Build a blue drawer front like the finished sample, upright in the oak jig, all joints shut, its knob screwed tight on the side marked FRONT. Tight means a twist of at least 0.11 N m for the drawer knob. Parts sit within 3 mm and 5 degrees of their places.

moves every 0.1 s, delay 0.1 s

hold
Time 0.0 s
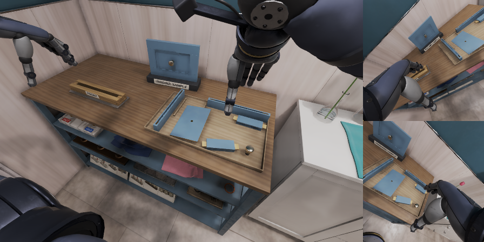C545 R528554325500600500539500592096t515488623i521606624m504606625r487607622l472604602e592534285 L413554350500600500461500408096t515512623i521394624m504394625r487393622l472396602e374567288 E524546

E493498
E479493
E468489
E471490
hold
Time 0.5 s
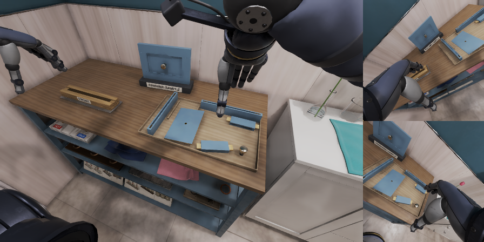C544 R521554327500600500533500594096t515488623i521606624m504606625r487607622l472604602e588534290 L406554343500600500467500406096t515512623i521394624m504394625r487393622l472396602e370567280 E520544

hold
hold
hold
hold
hold
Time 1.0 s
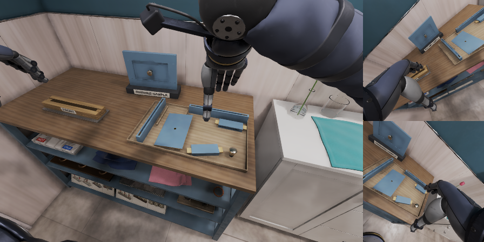C543 R515555328500600500527500596096t515488623i521606624m504606625r487607622l472604602e584535296 L399554337500600500473500404096t515512623i521394624m504394625r487393622l472396602e367568271 E516543

hold
R500497500 L500497500
R500492500e500492500 L500491500e500492500
R500484500e500484500 L500484500e500484499
R501478499e500479500 L500478499e500479500
R501474499e499476499 L501474499e500475502
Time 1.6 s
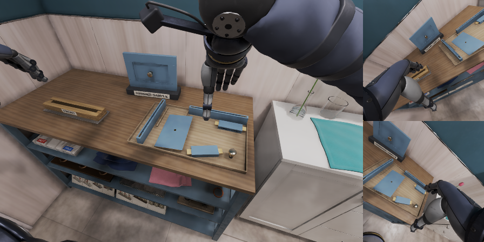C543 R515554328500600500527500596096t515488623i521606624m504606625r487607622l472604602e584535295 L399554337500600500473500404096t515512623i521394624m504394625r487393622l472396602e367567271 E516543

R500477500e499478500 L501477500e500478501
R500479500e500479500 L500479500e500479500
R500479500e500479500 L500479500e500479500
R500479500e500479500 L500479500e500479500
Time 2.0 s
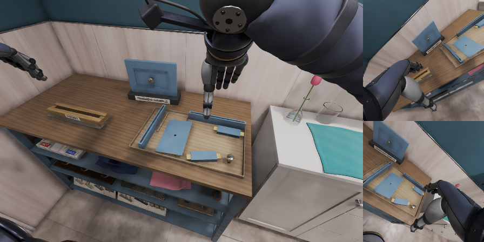C543 R515553328500600500527500596096t515488623i521606624m504606625r487607622l472604602e584534296 L399553337500600500473500404096t515512623i521394624m504394625r487393622l472396602e367567272 E516543

R500479499e500479500 L500479499e500480500
R500480500e500480500 L500480499e500480500
R500481500e500481500 L500481500e500481500
R500482500e500482500 L500482500e500481500
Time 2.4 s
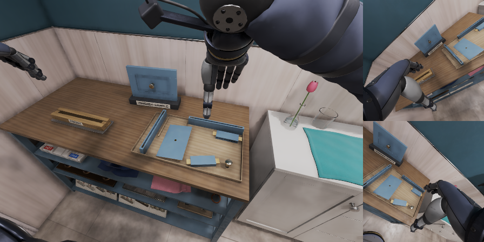C543 R515553328500600500527500596096t515488623i521606624m504606625r487607622l472604602e584534296 L399553337500600500473500404096t515512623i521394624m504394625r487393622l472396602e367566272 E516543

R501484500e501483500 L500484500e500484499
R501490500e502487501 L501490500e500489498
hold
hold
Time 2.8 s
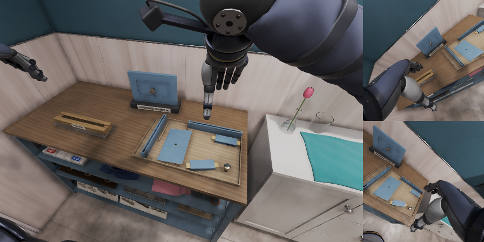C543 R515554328500600500527500596096t515488623i521606624m504606625r487607622l472604602e584535296 L399554337500600500473500404096t515512623i521394624m504394625r487393622l472396602e368568271 E516543

hold
hold
hold
B500500503
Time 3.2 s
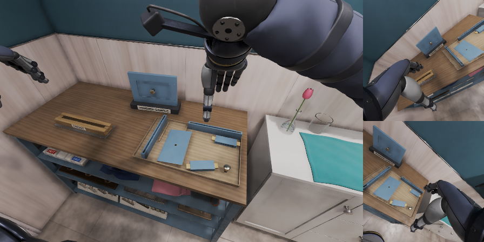C543 R516555328500600500527500596096t515488623i521606624m504606625r487607622l472604602e584535295 L399555337500600500473500404096t515512623i521394624m504394625r487393622l472396602e368568271 E516543

B500500512
B500500527
R498500500 L498500499 B500500541
B500500553
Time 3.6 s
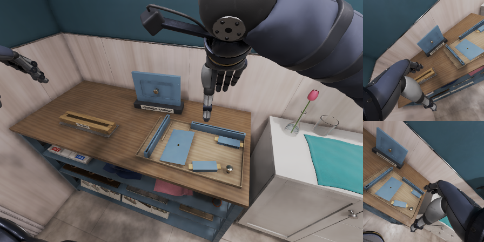C543 R515555328500600500527500596096t515488623i521606624m504606625r487607622l472604602e582535297 L399555337500600500473500404096t515512623i521394624m504394625r487393622l472396602e366568269 E516543

R497499499 B500500563
L498500499 B500500570
B500500573
R500500499 B500500572
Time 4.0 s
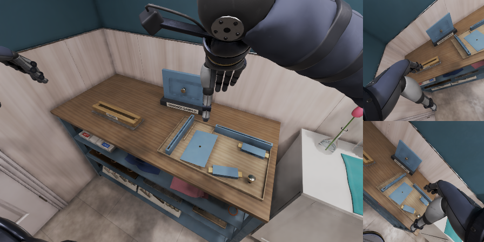C543 R515555328500600500527500596096t515488623i521606624m504606625r487607622l472604602e584535296 L399555337500600500473500404096t515512623i521394624m504394625r487393622l472396602e368568271 E516543

B500500569
B500500564
B500500555
B500500543
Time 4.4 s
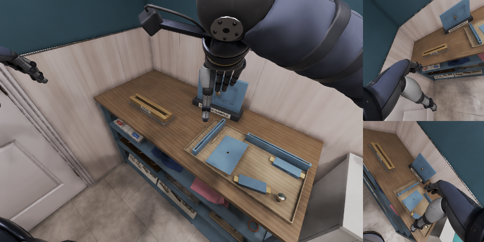C543 R515555328500600500527500596096t515488623i521606624m504606625r487607622l472604602e584535296 L399555337500600500473500404096t515512623i521394624m504394625r487393622l472396602e368568271 E516543

R502500500 L502499500 B500500530
R503500500 L503499500 B500500516
R504500500 L504499501
hold
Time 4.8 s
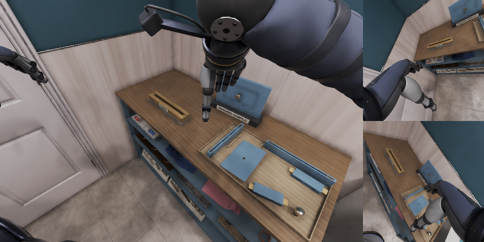C543 R515555328500600500527500596096t515488623i521606624m504606625r487607622l472604602e584535296 L399555337500600500473500404096t515512623i521394624m504394625r487393622l472396602e368568271 E516543

hold
hold
hold
hold
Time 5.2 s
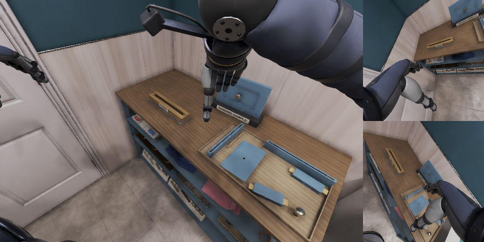C543 R515555328500600500527500596096t515488623i521606624m504606625r487607622l472604602e584535296 L399555337500600500473500404096t515512623i521394624m504394625r487393622l472396602e367568271 E516543

Rr500498500
Ri501500500m501500500r500475500l501490505
Ri502500500m502500500r501445484l504460505
Rr502440459l507438484
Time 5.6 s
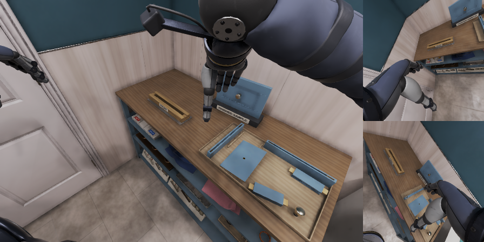C543 R516555328500600500527500596096t515488623i521606624m504606625r487600622l472603603e584535296 L399555337500600500473500404096t515512623i521394624m504394625r487393622l472396602e367568271 E516543

Ri502500500r502461446l506447457
Rr501487461l503475456
Rr501499483l500497472
Rr501500496l500501493
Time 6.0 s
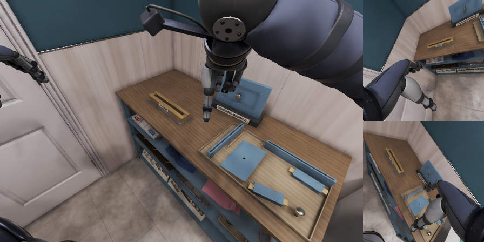C543 R516555328500600500527500596096t515488623i524605624m506606625r489540570l479537570e584535296 L399555337500600500473500404096t515512623i521394624m504394625r487393622l472396602e368568271 E516543

R503502500t500505501i500492501m500495500l501501496 L502501500500500499500
R512508502500502500500t500512501i500485501m500488500r500500499e514496493 L505505500499500495500
R523515505500503500500i500486500m500488500e526489485 L509511500499500491500
R534522508500505500500t500513500i500489500m500488500l500500499e535487478 L515516501498500487500
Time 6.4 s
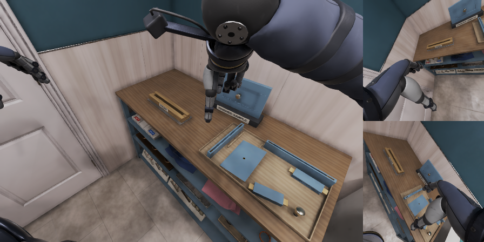C543 R518557328500600500528500596091t515493624i524597626m506601625r490540566l479539560e587535294 L400556337503600499473500404096t515512623i521394624m504394625r487393622l472396602e368569271 E516543

R542528509500506500500t500513500i500488500m500488500e538489474 L519520501497500484500
R545530510500506500500t500514500i500487500m500488500e537499475 L519522501497500482500
R545530510500506501500t500513500i500488500m500488500e533511479 L519523501498500482500
R544530510500506500500t500511500i500495500m500488500 L519523501498499482500
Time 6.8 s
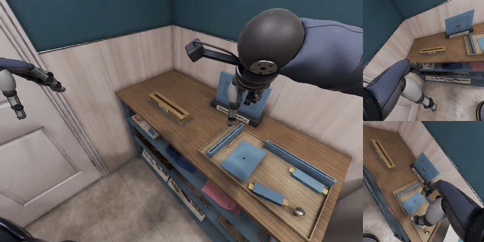C543 R534568332500600500535500594058t515509624i524581625m506585625r490540566l479539560e602531285 L408564338526597496473503404096t515512623i521394624m504394625r487393622l472396602e369578268 E516543

R544530510500506500500t500503500i500496500m501495500 L519523501497499482500
R544530510500506500500t500502500m501495500 L519523502497500482500
R545531509500506500500t500499500i500499500m500499500 L519523501498500482500
R545531510501506500500t500510498i499495499m500494498r500500499l500500499 L519524501498500482500
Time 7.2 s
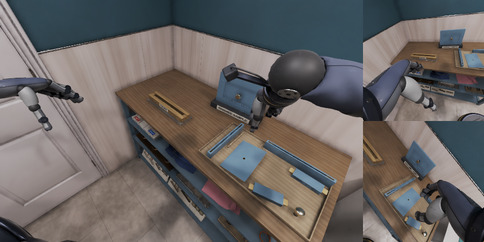C543 R553581337500600499544501590042t515518624i524574625m507575625r490540566l479539560e614540276 L417574338551586493475506403096t515512623i521394624m504394625r487393622l472396602e373590264 E516543

R544530510501506499500t500502500i500499500m500499500r500500501l500499500 L520524501497500482500
R544530510500506499500t500509499i500495499m500495499r500500499l500500499 L520524501497500482500
R544531510500506500500t500497501i500502501m500502501r500500501l500500501 L519524501497499482500
R544530510500507500500 L519524501497499482500
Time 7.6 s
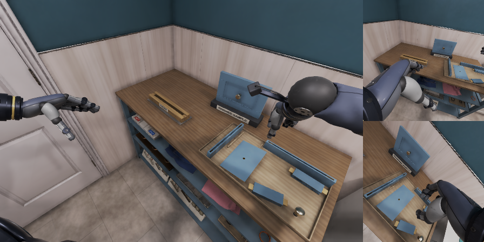C543 R570593341500600500551500586034t515522624i523571625m506572625r490540566l479539559e623549268 L426582339570571490477509403096t515512623i521394624m504394625r487393622l472396602e380604259 E516543

R545530509500507500500 L520524501498500482500
R545530509501506500500i500501500 L520525501498500482500
R544530510501506500500 L520525501497499482500
R544530510501506499500 L520524501497499482500
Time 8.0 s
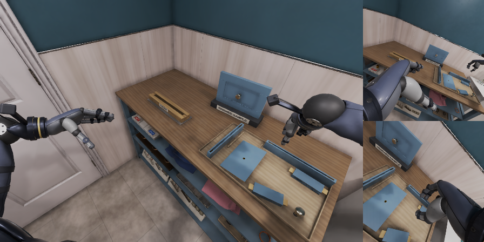C543 R592608346499600500560501580037t515521624i523573626m506573625r490540566l478539560e627556261 L436593339588546488480511403096t515512623i521394624m504394625r487393622l472396602e391616253 E516543

R544531510500506499500e503510493 L519522501498500484500
R544531510500506500500e501508497 L515517501498500487500
R544530510501506500500e500509499 L510512501498500491500
R543531510501506500500 L505507500
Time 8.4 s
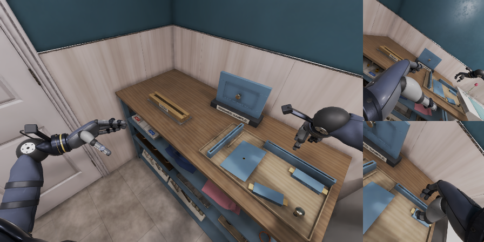C543 R611622350500600499567501575037t515520624i523573626m506573625r490540566l478539560e628561258 L445601340596523487484512402096t515512623i521394624m504394625r487393622l472396602e403625250 E516543

R540532509501506500500 L501502499500500499500
R529538507500504499500
R517542504500503499500
R507537502
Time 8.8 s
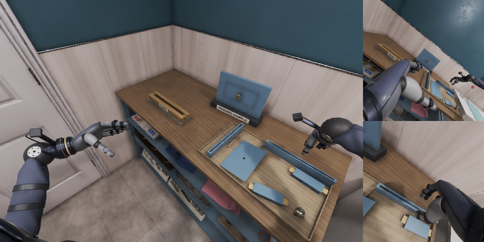C543 R628636354500600500572501569038t515520624i523573626m506573625r490540567l478539560e627567260 L446603340597519487484512402096t515512623i521394624m504394625r487393622l472396602e405627249 E516543

R501527501
R498514501
R499504500
hold
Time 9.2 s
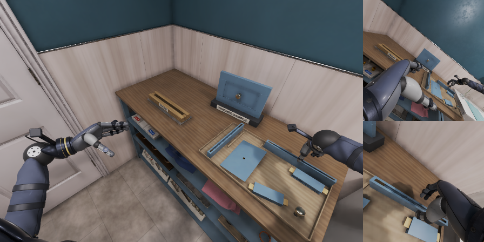C543 R630648355500600500573500568038t515520624i523573626m506573625r490540567l478539560e624573262 L446603339597519487484512402096t515512623i521394624m504394625r487393622l472396602e405627249 E516543

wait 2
R500501500
R500507500e498501503
R499515501e496502504
R500518501
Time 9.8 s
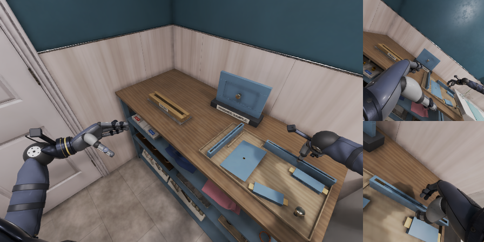C543 R630649355500600500573500568038t515520624i523573626m506573625r490540567l478539560e624573263 L446603340597519487484512402096t515512623i521394624m504394625r487393622l472396602e405626249 E516543

R500516501501499500500
R500509500
R499503499500500500500
hold
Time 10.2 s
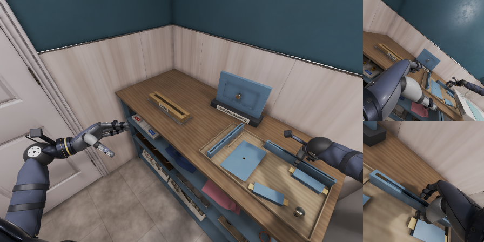C543 R630656355500600500573500569038t515520624i523573626m506573625r490540567l478539560e622576264 L446603339597519487484512402096t515512623i521394624m504394625r487393622l472396602e405627249 E516543

R500499500t500505500i500495500m500496500
Ri500494500m500495500
Rt500505500i500494500m500495500
Rt500504500i500494500m500495500
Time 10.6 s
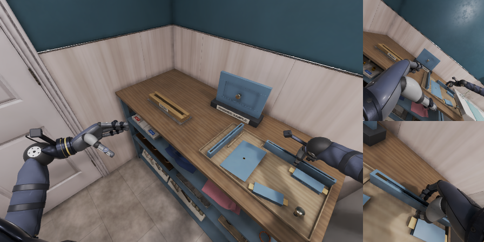C543 R630656355500600500573500568031t515524624i523569626m506570625r490540567l478539560e622576264 L446603339597519487484512402096t515512623i521394624m504394625r487393622l472396602e405627249 E516543

Rt500504500i500494500m500495500
Rt500504500i500494500m500495500
Rt500504500i500494500m500495500
Rt500504500i500499500m500495500
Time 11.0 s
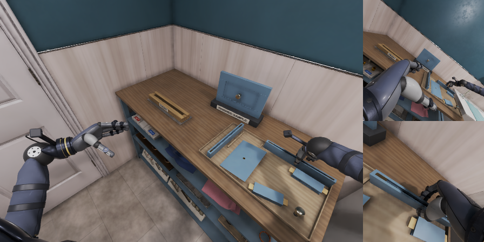C543 R630656355500600500573500568020t515528624i523563626m506564625r490540567l478539560e622576264 L446603340597519487484512402096t515512623i521394624m504394625r487393622l472396602e405627249 E516543

Rt499500500m500495500
Rt500501500i500496499m500499500
Rt500509498i499492498m500497498r500500498l501500499
Rt501517495i499490497m499494497r500500497l501500497
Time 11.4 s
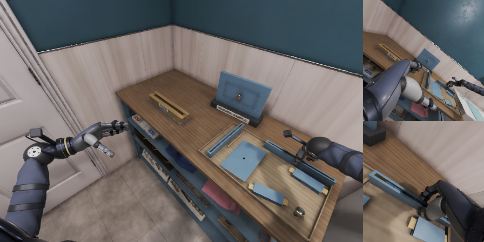C543 R630656355500600500573500568017t515529625i524562626m507561626r490540567l478539560e622576264 L446603340597519487484512402096t515512623i521394624m504394625r487393622l472396602e405627249 E516543

Rt502522492i498489496m499491495
Rm499492496r500500497l501500497
Ri498488496m500491496r500500497l501500497
Rt502520493r500500497
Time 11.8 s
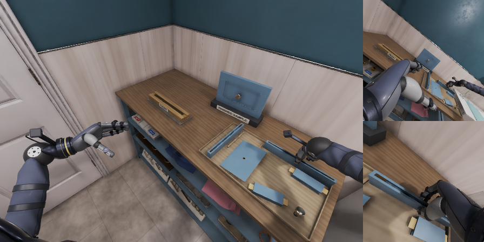C543 R630656355500600500573500568014t515531624i524560626m506560625r490540564l479539557e622576264 L446603339597519487484512402096t515512623i521394624m504394625r487393622l472396602e405627249 E516543

R500498500r500500497l500500498
R500490500r500500497l500500498
R500479500
R500468500r500501498l500501498
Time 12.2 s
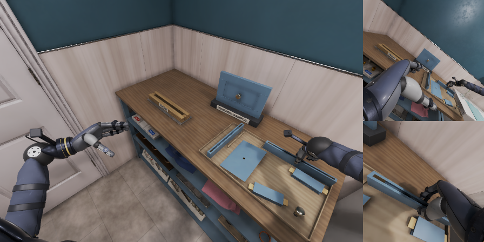C543 R630655355500600500573500568013t515531624i524559626m507560625r490540560l479539554e623575264 L446603339597519487484512402096t515512623i521394624m504394625r487393622l472396602e405627249 E516543

R500461499
R500463500
R500471500t503520494r499501499l500501499
R500484500
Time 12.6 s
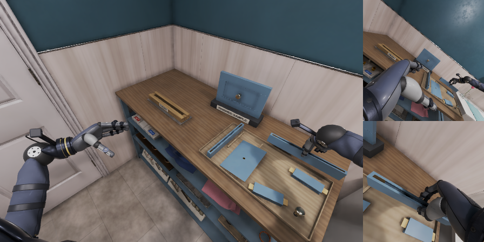C543 R630642355500600501573499568013t515531624i524559626m507560625r491540558l479540552e626569261 L446603339597519487484512402096t515512623i521394624m504394625r487393622l472396602e405627249 E516543

hold
Rr500501499l500501499
hold
B500500501
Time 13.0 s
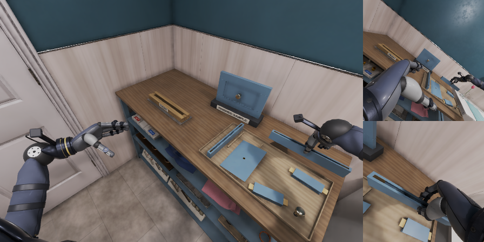C543 R630636355500600500573500568013t515531624i524559626m507560625r490542557l478542551e626568260 L446603339597519487484512402096t515512623i521394624m504394625r487393622l472396602e405627249 E516543

Rt503521493i497488496r500502499 B500500506
B500500516
B500500527
R498499501 L498500500 B500500538
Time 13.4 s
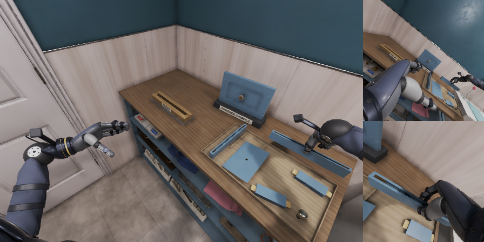C543 R630636355500600500573500568013t515531624i524559626m507560625r490543556l478542551e626568260 L446603340597520487484512402096t515512623i521394624m504394625r487393622l472396602e405627249 E516543

B500500548
R498499501 L498500500 B500500556
B500500563
R499499500 L499500499500499500500 B500500570
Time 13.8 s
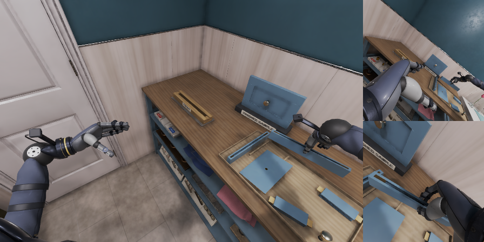C543 R630636355500600500573500568013t515531624i523559626m507560625r490543556l478542551e627568257 L445603339597519487484512402096t515512623i521394624m504394625r487393622l472396602e406627251 E516543

R499499500 B500500575
B500500577
R499499500 B500500578
Re500496501 B500500579
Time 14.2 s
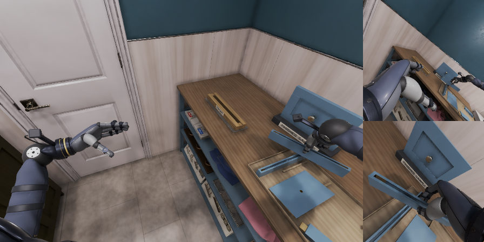C543 R629636356500600500573500568013t515531624i523559626m507560625r490543556l478542551e626568261 L445603339597519487485512402096t515512623i521394624m504394625r487393622l472396602e405627248 E516543

B500500577
B500500573
B500500568
B500500562
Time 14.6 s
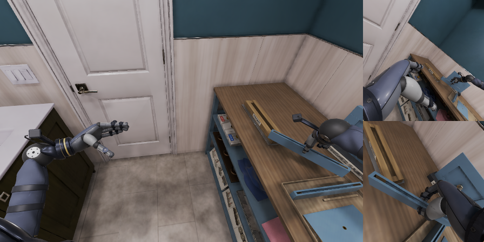C543 R629636356500600500573500568013t515531624i523559626m507560625r490543556l478542551e627567258 L445603339597519487485512402096t515512623i521394624m504394625r487393622l472396602e406627250 E516543

B500500554
R501499499 B500500545
L501499500 B500500536
R501499498t504520493i498487495 B500500525
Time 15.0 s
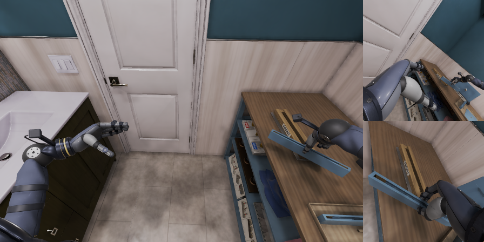C543 R630636355500600500573500568013t515531624i523559626m507560625r490543556l478542551e627567259 L445603339597519487485512402096t515512623i521394624m504394625r487393622l472396602e406627249 E516543

L501500500 B500500514
R502500498 L502500500500501500500 B503500504
R502500499 B511500500
B524500499
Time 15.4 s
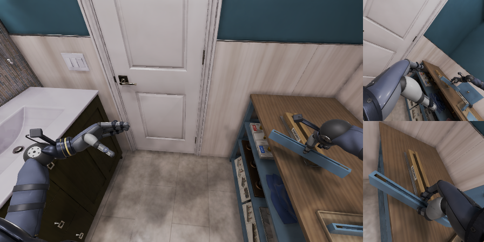C542 R630636355500600500573500568013t516531624i524559626m507560625r490543556l478542551e627567261 L446603340597519487484512402096t515512623i521394624m504394625r487393622l472396602e405627249 E516543

B537500499
B548500499
B556500499
B561500499
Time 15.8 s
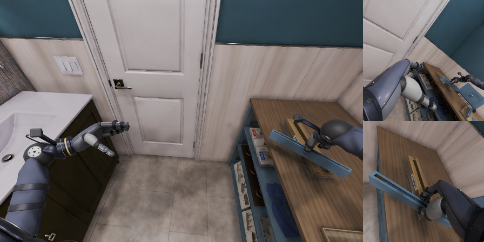C543 R630636355500600500573500568013t516531624i524559626m507560625r490543556l478542551e626567258 L446603340597519487484512402096t515512623i521394624m504394625r487393622l472396602e405627246 E516543

B562500499
B560500499
B555500500
B547500500
